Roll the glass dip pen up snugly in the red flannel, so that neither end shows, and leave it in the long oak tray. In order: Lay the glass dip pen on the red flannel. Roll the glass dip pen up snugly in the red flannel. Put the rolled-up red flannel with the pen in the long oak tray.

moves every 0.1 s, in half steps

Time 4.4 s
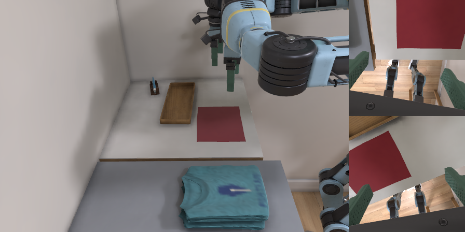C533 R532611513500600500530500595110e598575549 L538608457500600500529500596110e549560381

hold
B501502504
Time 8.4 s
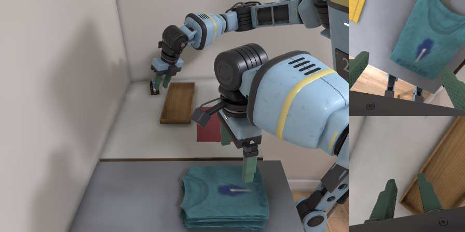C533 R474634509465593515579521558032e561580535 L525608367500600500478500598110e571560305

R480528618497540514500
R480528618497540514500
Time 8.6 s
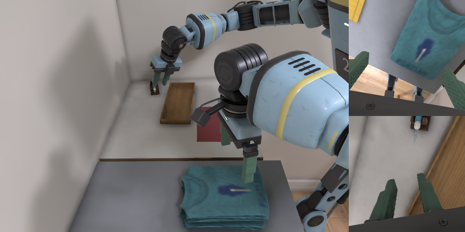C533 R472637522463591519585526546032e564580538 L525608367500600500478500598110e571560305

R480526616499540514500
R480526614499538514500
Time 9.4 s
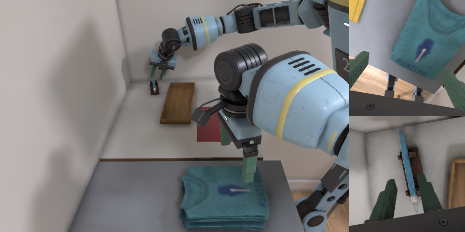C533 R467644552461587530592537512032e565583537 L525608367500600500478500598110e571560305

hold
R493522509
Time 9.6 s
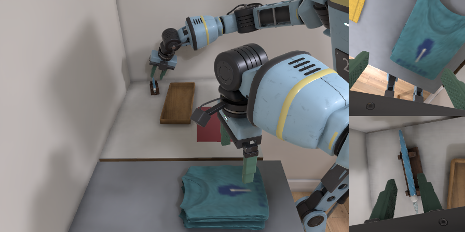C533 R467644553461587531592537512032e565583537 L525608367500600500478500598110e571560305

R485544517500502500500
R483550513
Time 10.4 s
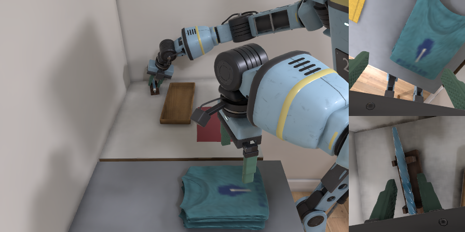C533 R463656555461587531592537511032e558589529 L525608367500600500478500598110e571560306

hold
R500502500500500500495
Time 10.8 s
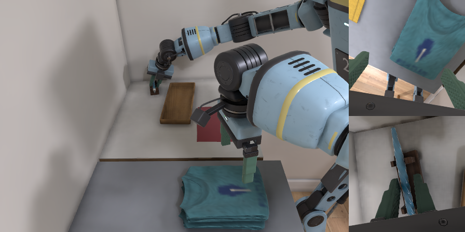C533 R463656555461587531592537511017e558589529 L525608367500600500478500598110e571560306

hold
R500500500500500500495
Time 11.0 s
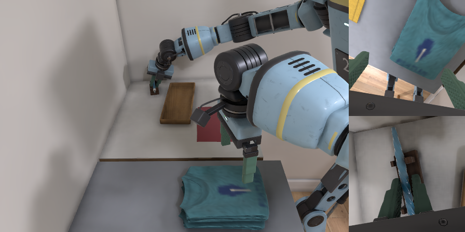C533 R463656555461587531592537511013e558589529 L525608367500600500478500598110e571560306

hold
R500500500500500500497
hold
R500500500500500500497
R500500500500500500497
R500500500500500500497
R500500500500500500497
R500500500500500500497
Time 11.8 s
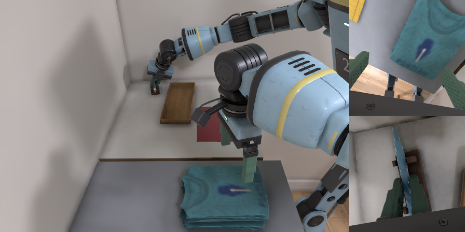C533 R463656555461587531592537511012e558589529 L525608367500600500478500598110e571560305

R500496500500500500497
R500476500500500500497
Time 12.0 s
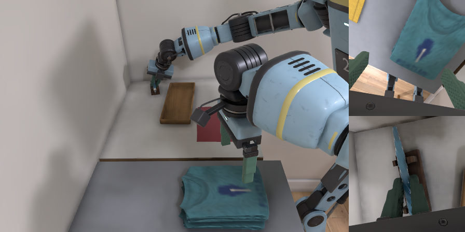C533 R463655555461587531592537511012e558589529 L525608367500600500478500598110e571560305

R502452496500500500497
R511442485500500500497
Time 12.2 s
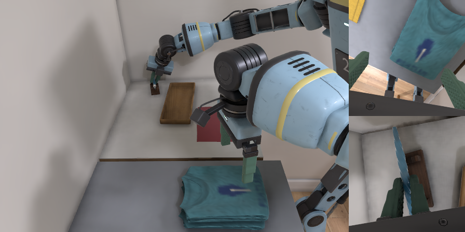C533 R464649554461587531592537511012e560586531 L525608367500600500478500598110e571560305

R520444473500500500497
R526458466500500500497
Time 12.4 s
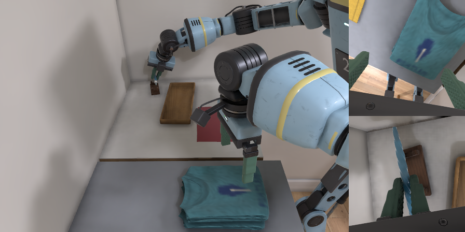C533 R466644551461587531592537512012e563584535 L525608367500600500478500598110e571560306

R526472466500500500497
R517488479500500500497
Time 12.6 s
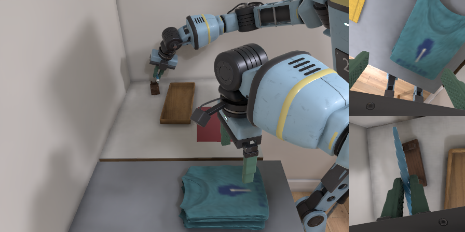C533 R468642548461586531592537512012e565582538 L525608367500600500478500598110e571560305

R506496494500500500497
R500500500500500500497
R500500500500500500505
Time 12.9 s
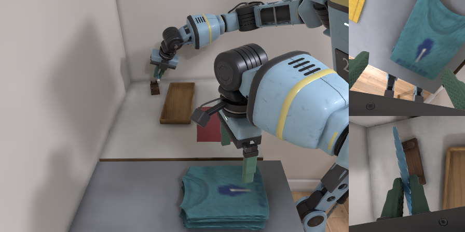C533 R469641547461586531592538512012e566582539 L525608367500600500478500598110e571560305

hold
B500504498
B500510495
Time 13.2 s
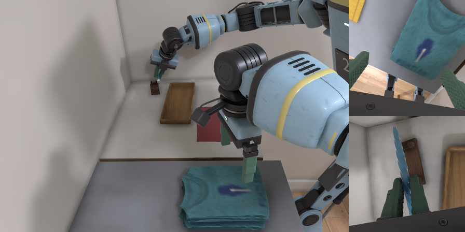C533 R469641547461586531592538511012e566582538 L525608367500600500479500598110e571560305

B501517492
B501524489
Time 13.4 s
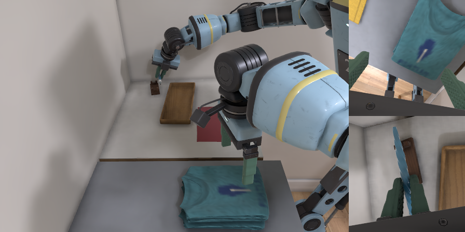C533 R471641546461586532592538510012e568582536 L525608365500600500480500598110e571560303

B502529487
B502532485
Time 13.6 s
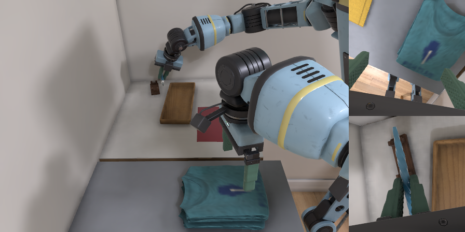C533 R475641543462586533592538509012e572582531 L525608361500600500482500598110e570560298

B502533485
B501533485
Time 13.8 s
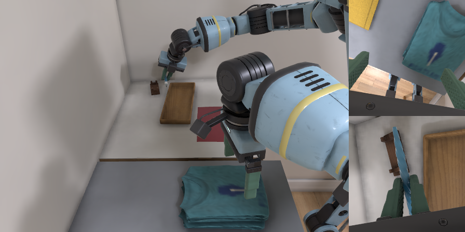C533 R479641540462586534592538507012e576582526 L525608356500600500484500599110e568560292

B501531485
R500500500 B502527487
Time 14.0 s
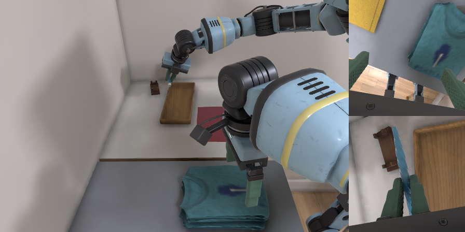C533 R483641536463586534593538504012e580582520 L525608352500600500486500599110e566560287

B502522490
B501516492
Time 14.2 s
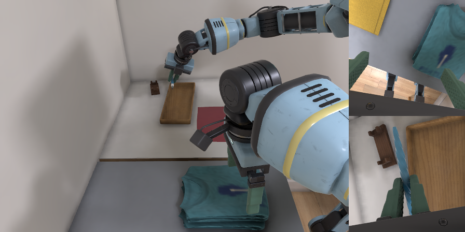C533 R486641534464586535593538503012e582582516 L525608349500600500487500599110e565560283

B500510495
hold
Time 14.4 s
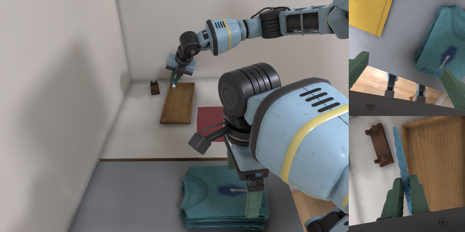C533 R487641532464586535593538502012e583582514 L524608347500600500489500599110e564560281

hold
hold
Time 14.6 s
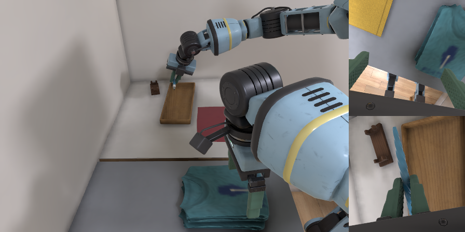C533 R488641532464586535593538502012e583582514 L525608347500600500489500599110e565560281

hold
hold
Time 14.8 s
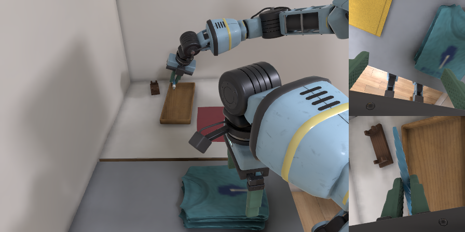C533 R487641533464586535593538502012e583582514 L524608347500600500489500599110e565560282

hold
hold
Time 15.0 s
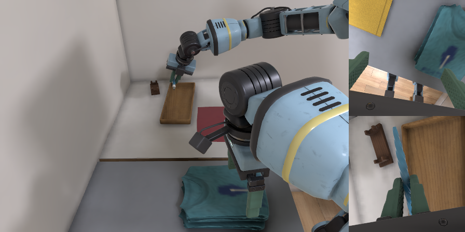C533 R487641533464586535593538502012e583582514 L525608347500600500489500599110e565560281

hold
R518504475500502494500
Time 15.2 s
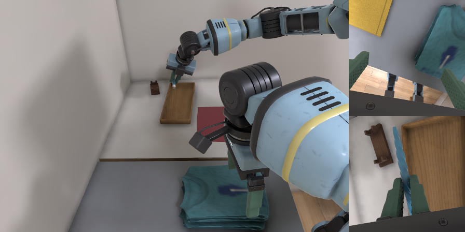C533 R488641532465587535593537502012e583582514 L525608347500600500489500599110e565560281

R540508445499502488500
R555510424501504484500
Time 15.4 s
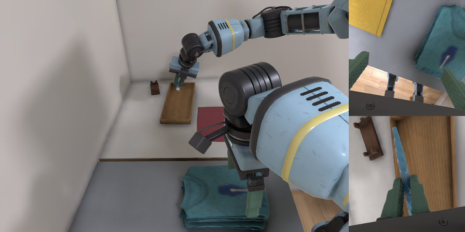C533 R493642525469588536595533501012e585581515 L525608347500600500489500599110e565560281

R564510413499504482500
R570514407499504480500
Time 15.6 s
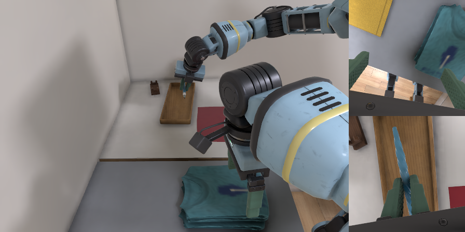C533 R500643515476590536596526499012e586581516 L525608347500600500489500599110e565560281

R572514403498506478500
R571514401498506478500
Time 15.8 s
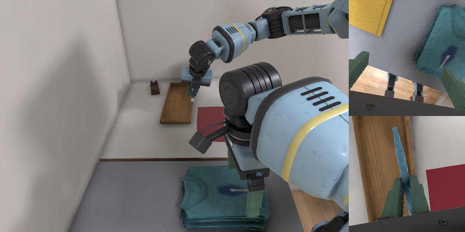C533 R507645505483592536598519497012e586582516 L525608347500600500489500599110e565560281

R571514401498506478500
R570512405500506478500
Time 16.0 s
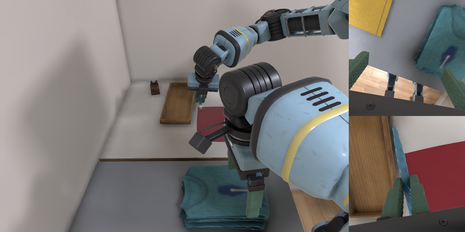C533 R515646494491593536599511495012e585584515 L525608347500600500489500599110e565560281

R562510414501504480500
R551510428499504484500
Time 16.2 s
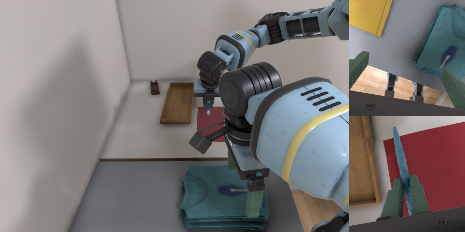C533 R521648485498593536600505494012e583586513 L525608347500600500489500599110e565560281

R540508443499502488500
R524504468499502492500
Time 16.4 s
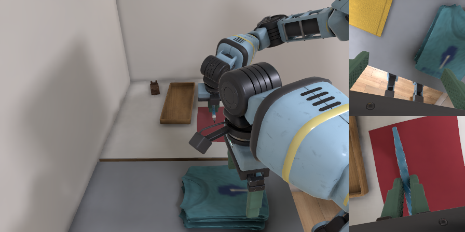C533 R525648481501593536600502493012e582588511 L525608347500600500489500599110e565560281

hold
hold
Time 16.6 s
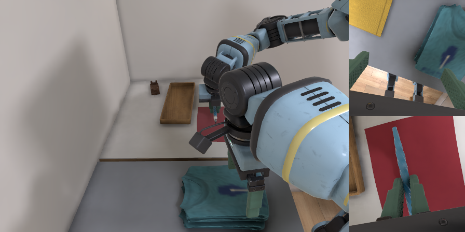C533 R526648480503593536600500492012e581588511 L525608347500600500489500599110e565560281

hold
R498522500
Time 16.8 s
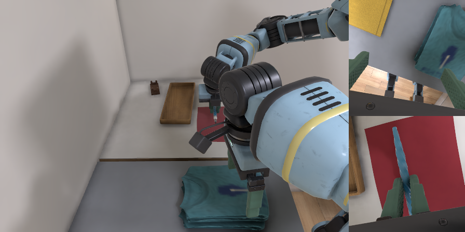C533 R525649480503593536600500492012e581588511 L525608347500600500489500599110e565560281

R498546500
R498552500500502500500
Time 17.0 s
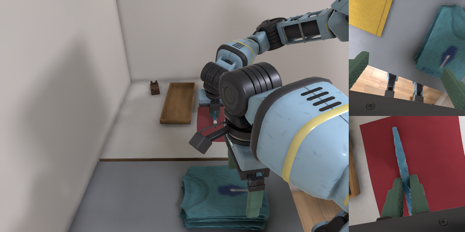C533 R525655480503593536600500492012e581590510 L525608347500600500489500599110e565560281

R498542500
R500532500
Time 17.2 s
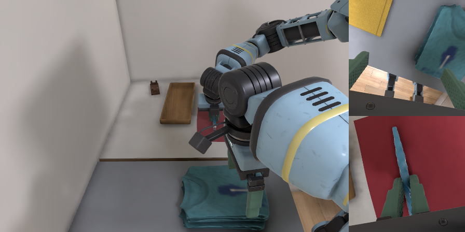C533 R525659480503593536600500491012e581592509 L525608347500600500489500599110e565560281

R500522500500500500514
R500510500500500500510
